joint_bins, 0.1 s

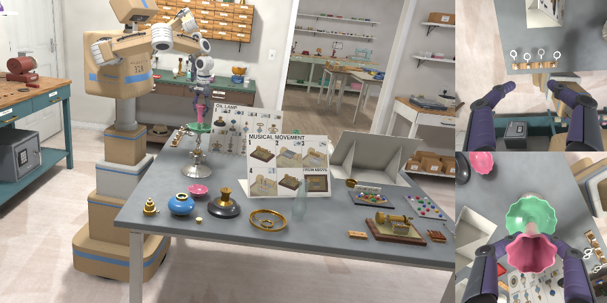R joints 113 9 -119 74 -72 28 7, 463 -170 315, 0 0 -100, -84 54 0, 22, tips 0 -19 145, 0 19 145. L joints 143 42 -121 130 -72 32 -93, 299 288 392, 0 1 -100, 9 -100 0, 52, tips 0 35 145, 0 -34 146. Torso joints 588. Base. Camera 817 -1772 766, -12 92 -36, 98 17 10

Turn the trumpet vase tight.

128 128 129 129 127 127 168 14 128 128 128 128 128 128 128 128 128 128 128 128 128 104 128 128 128 128 128 128 128 128 128 128
